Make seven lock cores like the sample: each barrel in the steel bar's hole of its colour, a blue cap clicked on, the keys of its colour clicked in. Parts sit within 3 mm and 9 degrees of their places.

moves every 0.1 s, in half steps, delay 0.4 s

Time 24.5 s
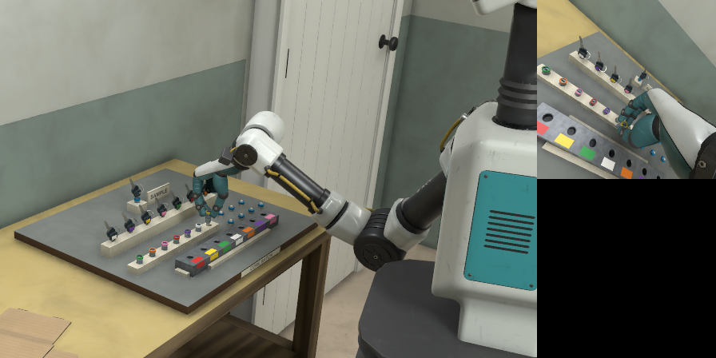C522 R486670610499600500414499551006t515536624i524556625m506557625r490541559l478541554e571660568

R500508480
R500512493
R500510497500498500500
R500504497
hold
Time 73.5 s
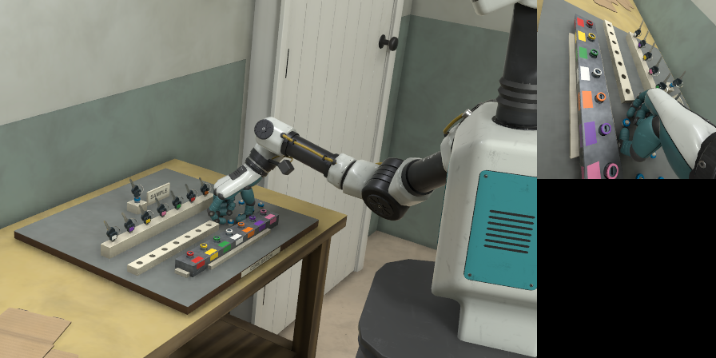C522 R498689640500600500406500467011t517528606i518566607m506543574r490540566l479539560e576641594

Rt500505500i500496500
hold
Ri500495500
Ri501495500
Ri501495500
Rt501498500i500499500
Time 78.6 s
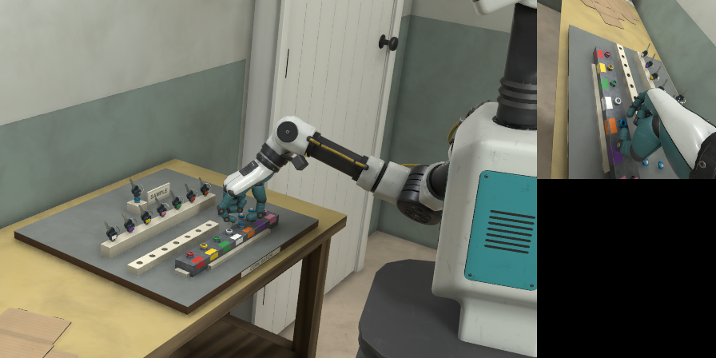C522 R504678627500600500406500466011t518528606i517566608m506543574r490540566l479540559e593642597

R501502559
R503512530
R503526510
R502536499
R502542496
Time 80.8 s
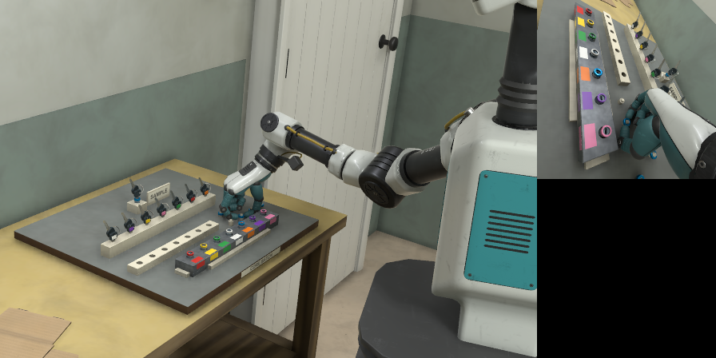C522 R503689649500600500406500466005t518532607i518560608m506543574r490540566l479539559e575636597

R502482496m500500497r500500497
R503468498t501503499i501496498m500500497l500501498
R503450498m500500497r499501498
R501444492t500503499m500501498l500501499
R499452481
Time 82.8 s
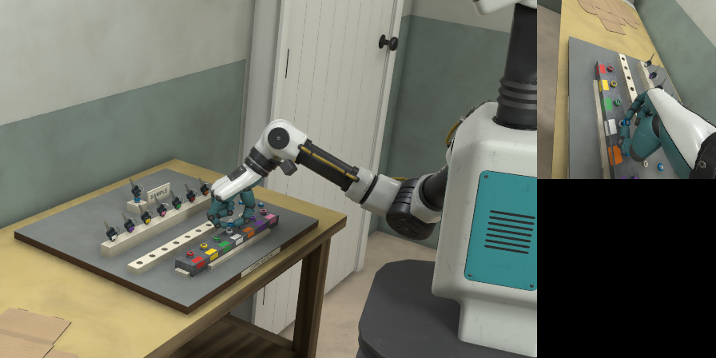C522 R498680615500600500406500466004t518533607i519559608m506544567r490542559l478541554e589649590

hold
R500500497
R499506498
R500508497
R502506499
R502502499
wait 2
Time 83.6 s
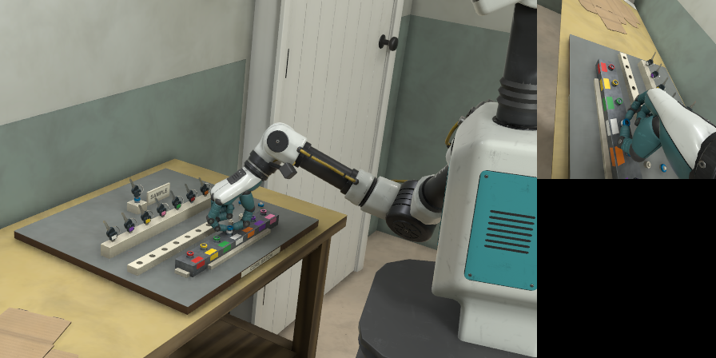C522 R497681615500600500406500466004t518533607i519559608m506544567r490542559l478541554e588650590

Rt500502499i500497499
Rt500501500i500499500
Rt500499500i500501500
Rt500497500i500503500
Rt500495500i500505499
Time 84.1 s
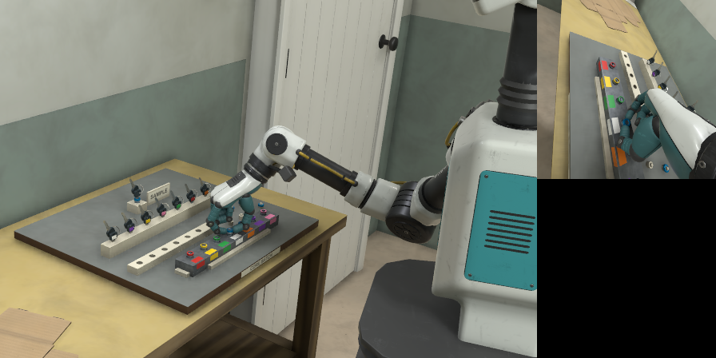C522 R497682615500600500406500466004t518533607i518559608m506544567r490542559l478541554e589650589

Rt500495500
Rt500498500i500504500m500500503r500500502l500500502
Rm500499505l500499504
Rt500501500i499501500m500500505
R500486497m500500504r500500502l501499503
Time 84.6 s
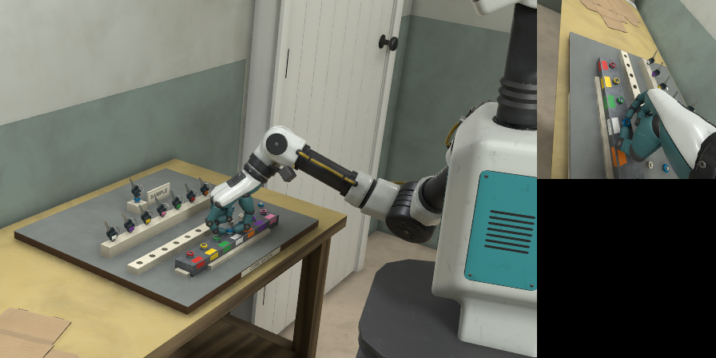C522 R497682615500600500406500466012t518528607i518564607m506544567r490542559l478541554e589650589

R502476499
R503470508500502500500m500500502r500500502
R508472521500506500500r500500502l500500501
R516480553500512500500r500500502
R526490583500518500500
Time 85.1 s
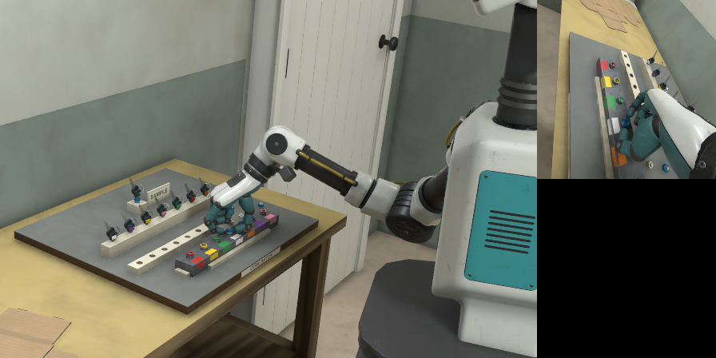C522 R497681615500600500406500466012t518528607i517566608m506544573r490541562l478539558e589649590

R532496603500520500500r500499501
R534496609500522500500r500499501
R534496609501522502500
R533496605503522500500
R528498589502520499500
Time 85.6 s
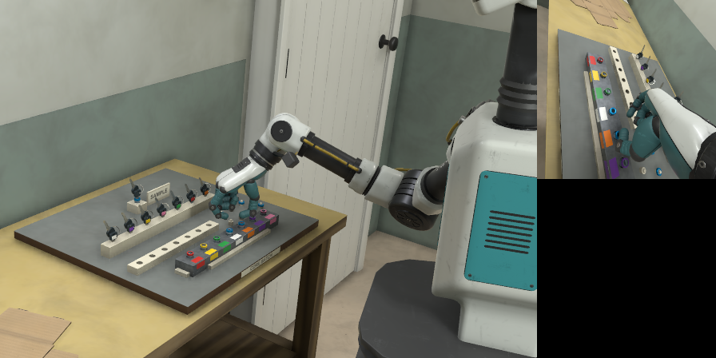C522 R501677628500600500403500475012t518528607i517566608m506544574r490541565l478539560e591642597

R521500566502516499500
R513514538
R506528515
R502542499
R501544494
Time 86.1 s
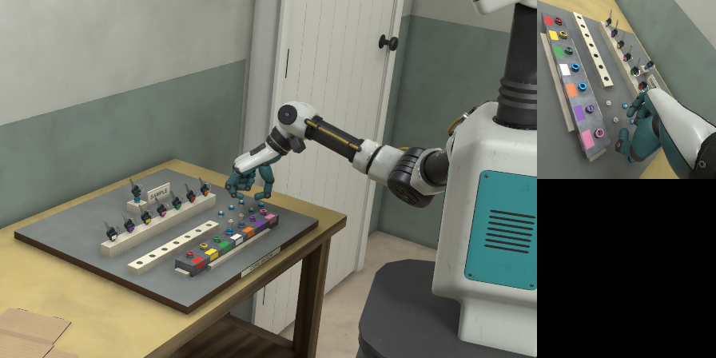C522 R508678654500600499400500493012t518528607i517566608m506544574r490540566l478539560e588635602

R502536496
R503522498
R500508497
hold
hold
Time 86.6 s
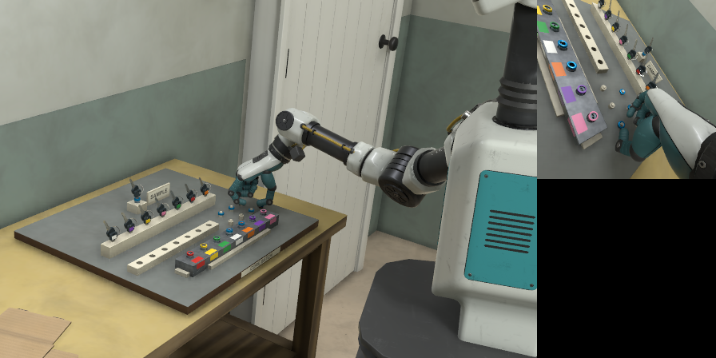C522 R509687658500600500400500495012t518528607i517566608m506544574r490540566l478539560e584637600

Ri500501501
hold
Rt500505500i501496501
R499500496
R499500496i500495500
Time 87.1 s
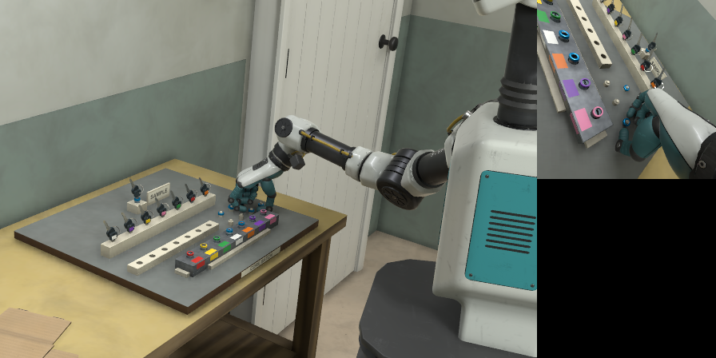C522 R509689658500600500400500495011t518528607i518565607m506544574r490540566l478539560e584637600

Ri500495500
Rt500498499i500495500
Rt500499499i500499500
Rt500502499i500499499m500500499r500500499l501500499
Rt500504499i500498499m500500497r500500497l501500497
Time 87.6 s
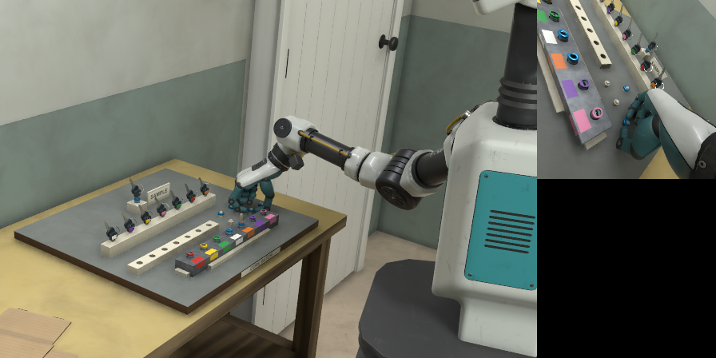C522 R509689658500600500400500495005t518532607i518560608m506544574r490540566l478539560e583637599

hold
Rt500503499i500497499m500500497r500500497l500500497
R502494496m500500497r500500497
R502486496m500500497l500501498
R502468496m500500497r500501498
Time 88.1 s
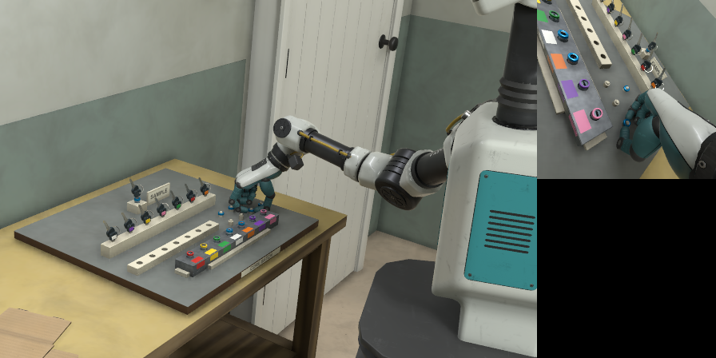C522 R509689658500600500400500495005t517532606i518559607m507544572r490540563l479539557e583637599

R502448496
R502442493
R499450486
R491464467
R480480440
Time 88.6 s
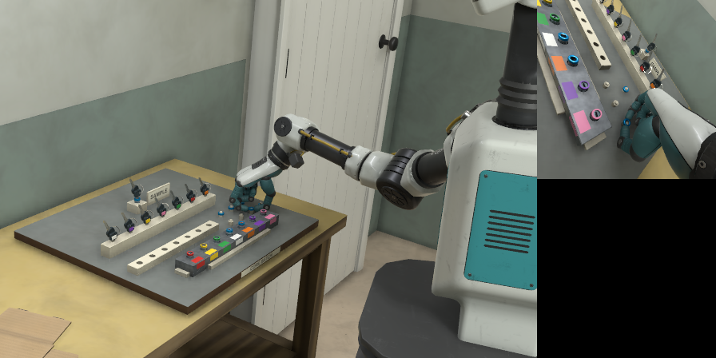C522 R509686658500600500400500495004t517533607i518559608m507544567r490541560l479540555e585636600

R473490416
R469496401
R466496396
R466496396
R464496395
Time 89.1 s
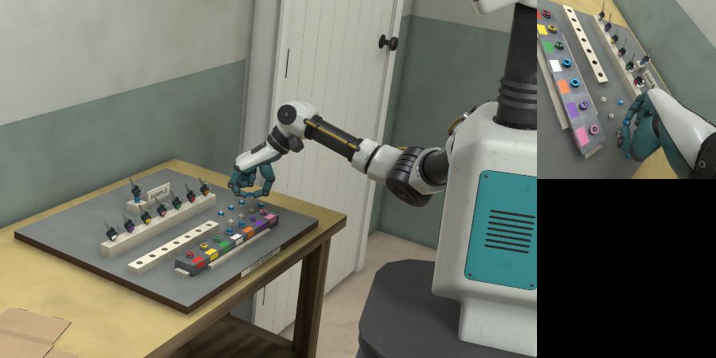C522 R506677649500600500400500495004t517533607i518559608m507544567r490541560l479540554e591638600

R464496395
R468498399
R471498407
R475500426
R484504452
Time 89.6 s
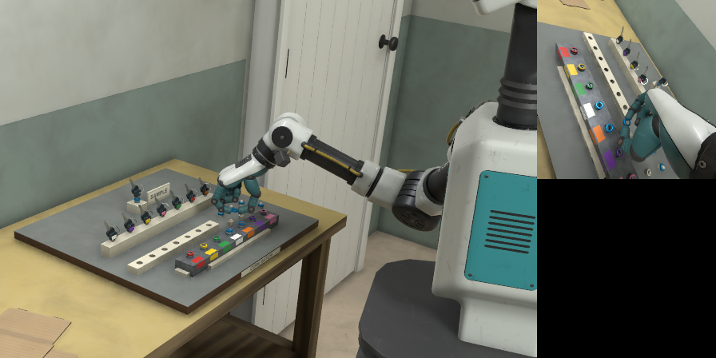C522 R498677624500600500400500495004t517533607i518559608m507544567r490541560l479540554e590650590

R493508478
R500512493
R500510497
hold
hold
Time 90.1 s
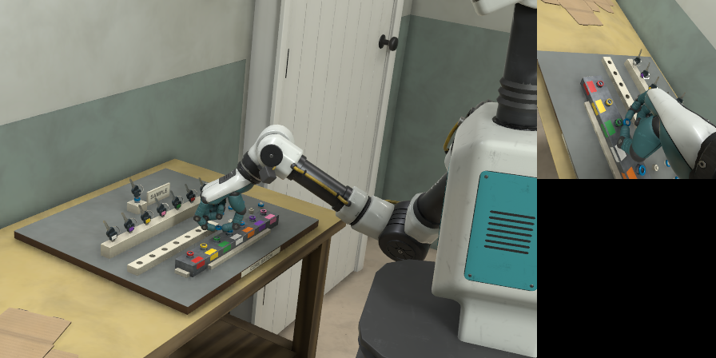C522 R492679605500600500400500495004t517533607i518559608m507544567r490541560l479540554e584658579

hold
R502500499
R502506499
R502508499
R500508497
hold
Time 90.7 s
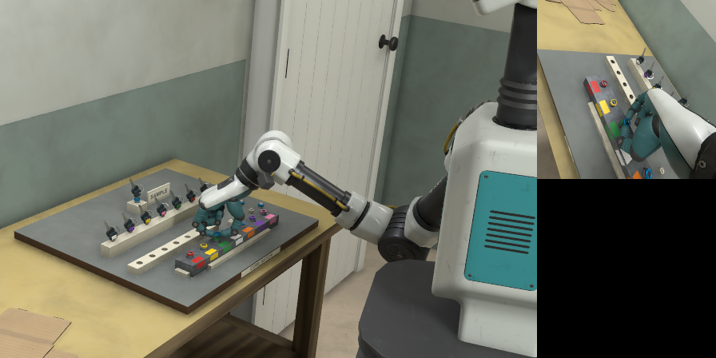C522 R492680605500600500400500495004t517533607i518559608m507544567r490541560l479540554e584658578

hold
hold
Rt501501499l500500499
Rt500501500i500499500l500500499
Rt500499500i500501500l500500501
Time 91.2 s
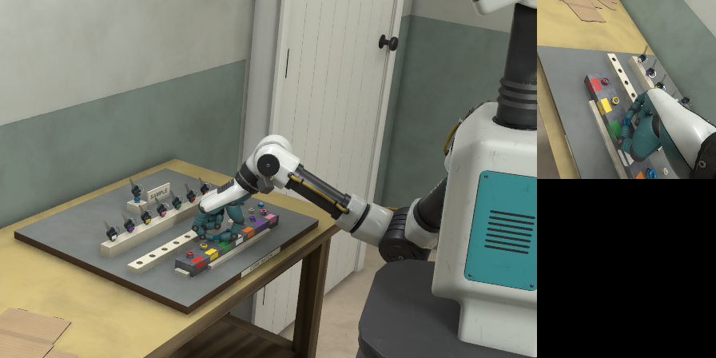C522 R492683605500600500400500495004t517533607i518559608m507544567r490541560l479540554e584659577

Rt500497500i500503500l500500501
Rt499495500i499505500
hold
Rt500499500i500503500m500500503r500500502l500500501
Rm500500505l501499503
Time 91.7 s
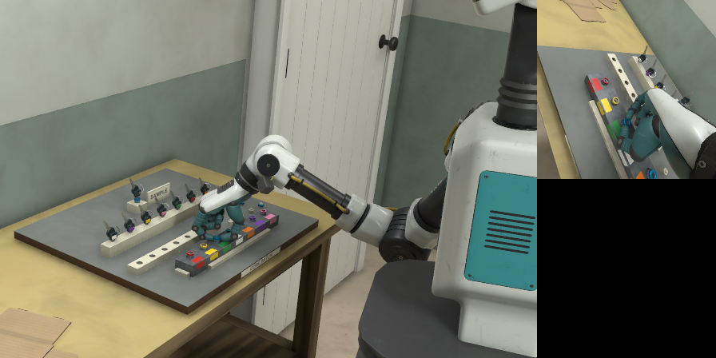C522 R492683605500600500400500495006t518531607i518561608m507544567r490541560l478540555e584659577

Rm500500505
R502486496m500500504r500500502l501499503
R502476499r500500502l500500502
R505470506500502500500r500500502l500500502
R510470520500506500500r500500502
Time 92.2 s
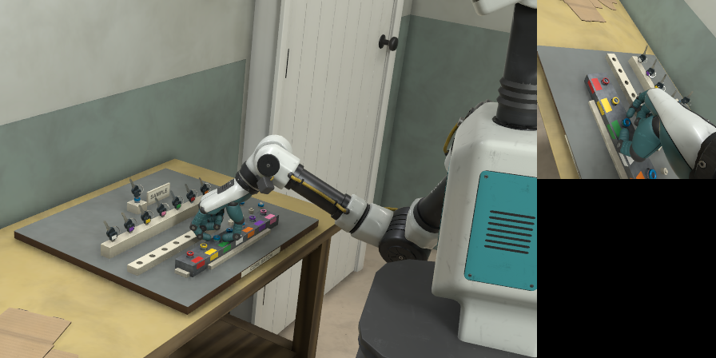C522 R492683605500600500400500495011t517528607i518565608m507544572r490541562l479539557e584659577

R520480547500512500500
R531490576501516502500r500499502
R541496596500520500500
R543496602500522500500
R543496602500522500500
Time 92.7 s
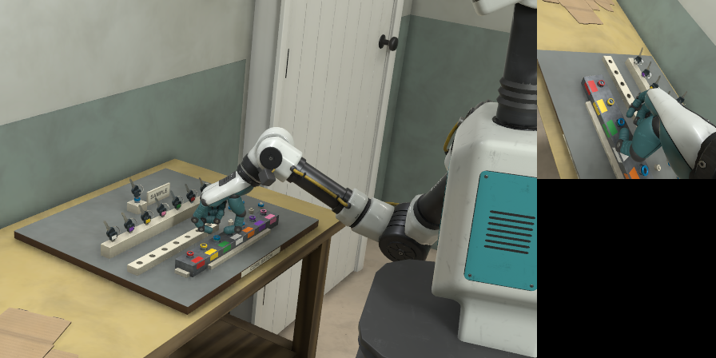C522 R493677608500600500400500498011t517528607i518565608m507544574r490541565l479539560e586656582

R543496605501522502500
R543496605501522502500
R544496604500522500500
R543496602500522500500
R542496601503522500500
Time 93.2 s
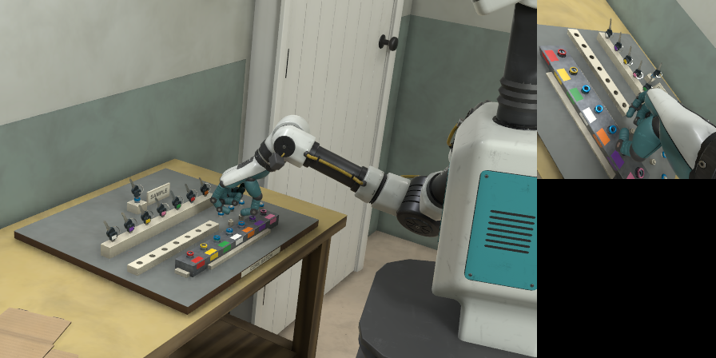C522 R502677633500600500401500515011t517528607i518565608m507544574r490540566l479539560e596644596

R535498584503518500500
R525502561502514499500
R517516533
R507530510
R502542499501500502500
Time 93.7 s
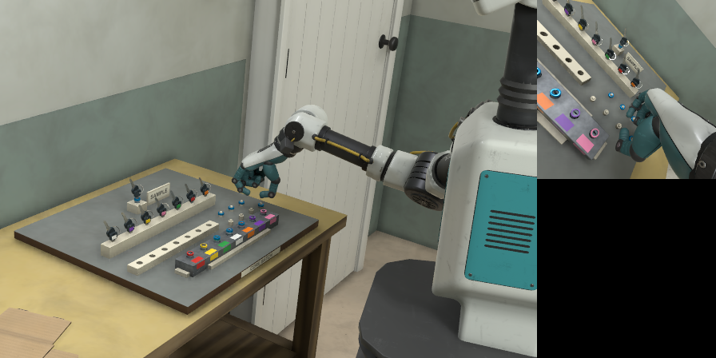C522 R513677662500600500406500535011t517528607i518565608m507544574r490540566l479539560e597636602

R499544496
R502536496
R500522497
R502508499
hold
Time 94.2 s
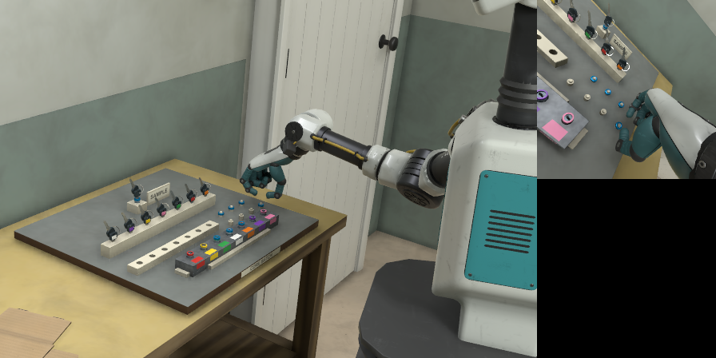C522 R515686667500600500408500538011t517528607i518565608m507544574r490540566l479539560e593638600

Ri499501500
hold
hold
hold
R502496496t500505500i500496501
hold
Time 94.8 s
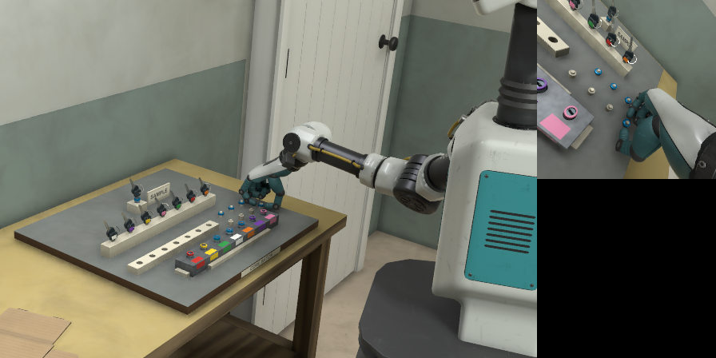C522 R515689667500600500408500538011t517529607i518565607m507544574r490540566l479539560e592639600

Ri501495500
R502498496t500498500i501495500
Ri501495500
Rt500500499i500499499
Rt500503498i500499498m500500498r500500497l500500498
Rm500500497l501500497
R502496496t500503499i500497499m500500497r500500497
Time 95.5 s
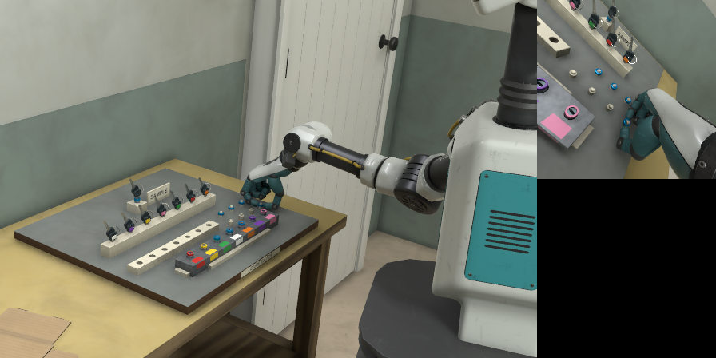C522 R515689667500600500408500538006t517530607i519559608m507544574r490540566l479539560e593639600

Rt500501500m500500497r500500497l501500497
Rm500500497
Rt500501500m500500497r500501498
Rm500500497l500501499
hold
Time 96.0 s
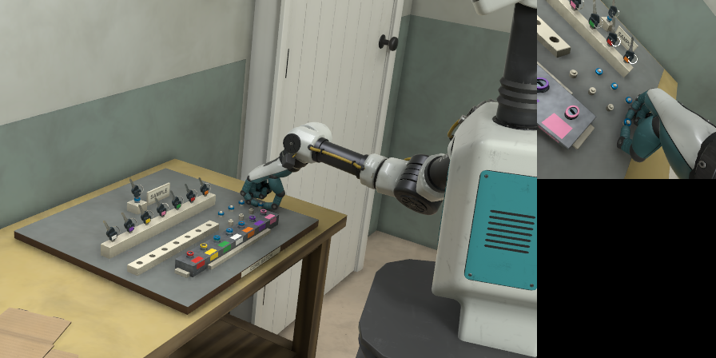C522 R515689666500600500408500538004t517533606i518559607m507544570r490540562l479539556e593639600

Rr499501498l500501499
hold
R500492497
R500482497
R500464497
R503446498
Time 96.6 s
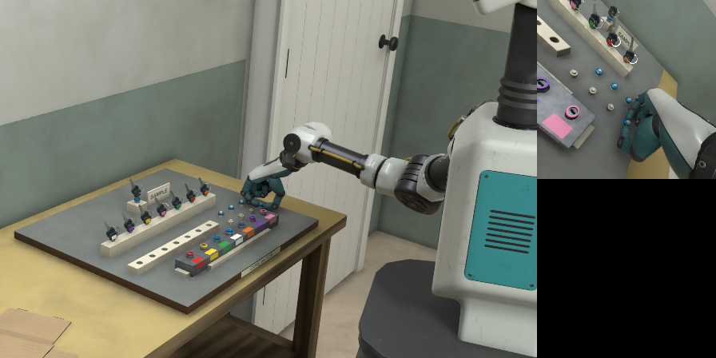C522 R515689666500600500408500538004t517533606i518559607m507544566r490541559l479540554e593639600

R498440491
R493452478
R483468453
R471484424
R460492402
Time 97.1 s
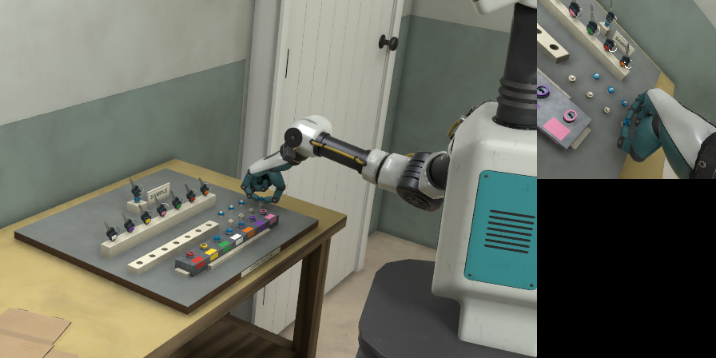C522 R515682666500600500408500538004t517533606i518559607m507544566r490541559l479541554e595636602

R456498393
R454496390
R454496390
R454496390
R454496390
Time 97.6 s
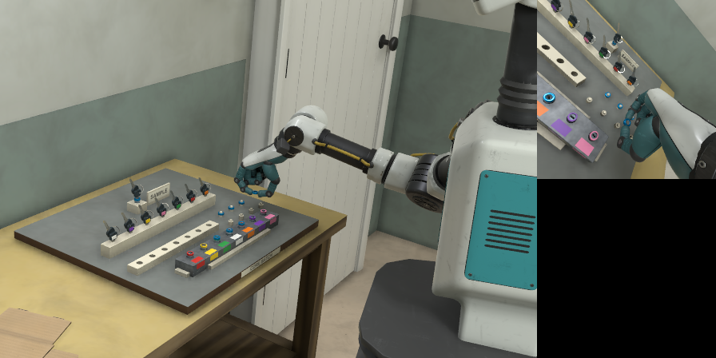C522 R508677648500600500408500538004t517533606i518559607m507544566r490541559l479541554e598642598

R455498389
R455496392
R455496392
R456496396
R463500410
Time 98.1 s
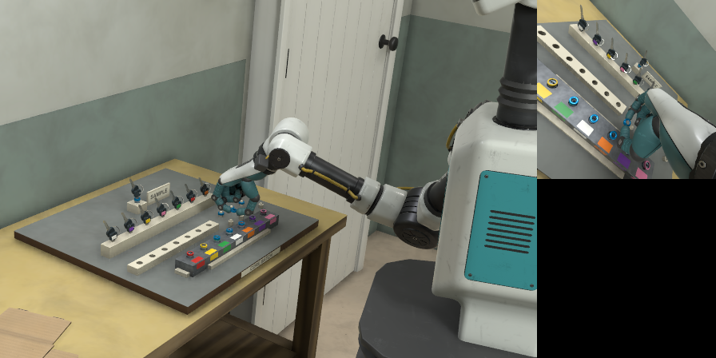C522 R496677620500600500408500538004t517533606i518559607m507544566r490541559l479541554e588657581

R476502441
R489508468
R496512488
R502512496
R502506499
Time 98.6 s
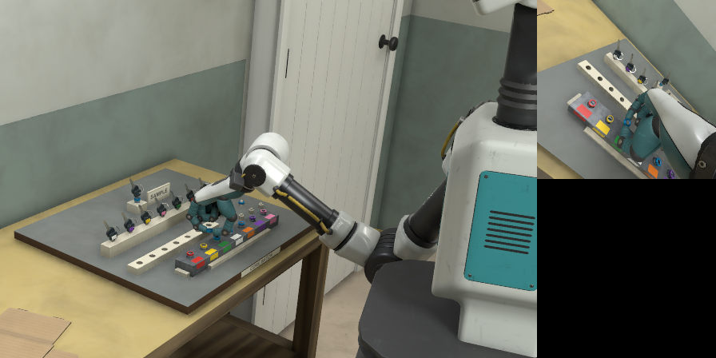C522 R487677598500600500407500538004t517533606i518559607m507544566r490541559l479541554e574665559

hold
Rt500502498i500497499
hold
hold
R500500497
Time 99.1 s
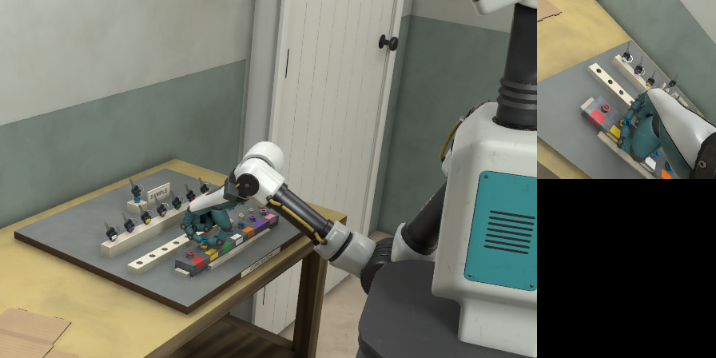C522 R486680596500600500407500538004t517533606i518559607m507544566r490541559l479541554e574666557

R500506497
R502508496
R503508498
R502504499
hold
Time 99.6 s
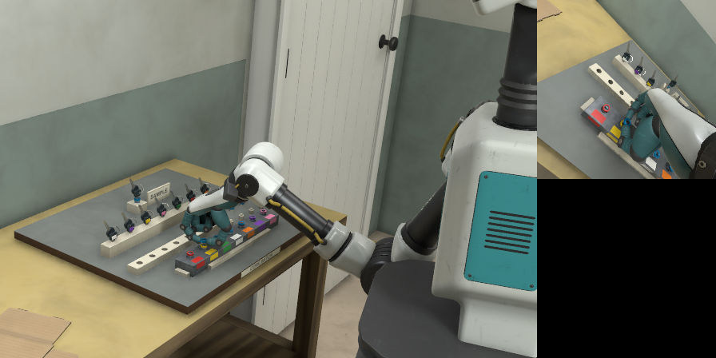C522 R486681596500600500407500538003t517534606i518559608m507544566r490541559l479541554e574666556

hold
hold
Rt500501500i500498500
Rt500501500i500499500
Rt500498500i500502500
